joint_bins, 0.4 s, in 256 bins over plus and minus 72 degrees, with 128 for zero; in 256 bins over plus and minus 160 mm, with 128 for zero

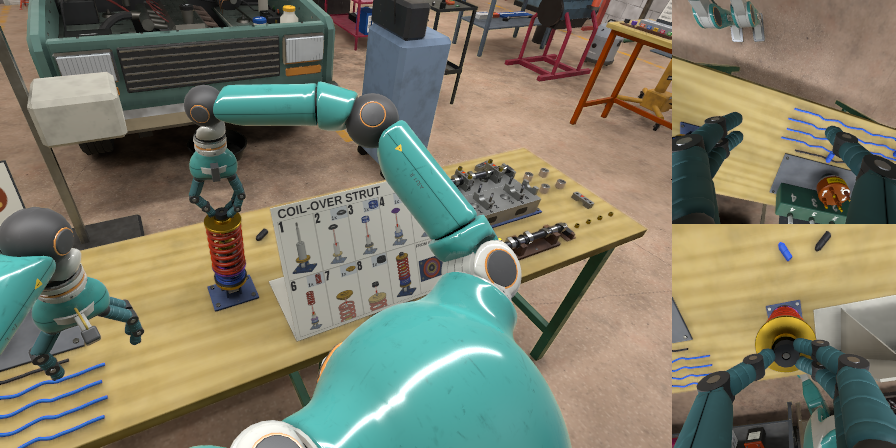R joints 149 35 -118 60 139 -85 159, 575 -38 274, 0 0 -100, -46 -89 0, 20, tips 0 -18 145, 12 18 146, -12 19 147. L joints 123 93 -74 115 -66 100 137, 419 291 263, 2 0 -100, 9 100 0, 92, tips 0 55 146, 12 -53 147, -12 -54 147. Torso joints 412. Base. Camera -79 326 850, 51 -57 -64, -71 -70 6

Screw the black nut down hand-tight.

125 129 134 127 123 125 104 52 128 114 133 128 139 131 128 140 131 128 128 128 128 128 128 128 187 128 128 128 128 128 128 128 128 128 128 128 128 128
